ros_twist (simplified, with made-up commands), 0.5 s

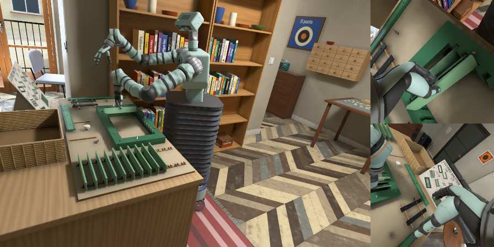R 613 -25 300, 0 0 -100, 70 72 0, 81, tips 13 -10 103, 18 89 104, 3 90 105. L 473 169 66, -26 53 -81, -42 69 58, 1, tips 12 -31 104, 20 -44 106, 5 -46 105. Base. Camera 275 1520 600, -15 -90 -40, -99 11 13

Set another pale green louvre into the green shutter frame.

right_twist: {linear: {x: -0.001, y: 0.001, z: 0.000}, angular: {x: 0.00, y: 0.00, z: 0.00}}
right_gripper: {position: 0.081}
right_thumb: {thumb_x: 0.000, thumb_y: 0.000, thumb_z: 0.000}
right_index: {index_x: 0.000, index_y: 0.000, index_z: 0.000}
right_middle: {middle_x: 0.000, middle_y: 0.000, middle_z: 0.000}
left_twist: {linear: {x: -0.006, y: 0.010, z: -0.013}, angular: {x: -0.38, y: -0.20, z: -0.02}}
left_gripper: {position: 0.000}
left_thumb: {thumb_x: 0.000, thumb_y: 0.000, thumb_z: 0.000}
left_index: {index_x: 0.000, index_y: 0.000, index_z: 0.000}
left_middle: {middle_x: 0.000, middle_y: 0.000, middle_z: 0.000}
cmd_vel: {linear: {x: 0.000, y: 0.000}, angular: {z: 0.000}}
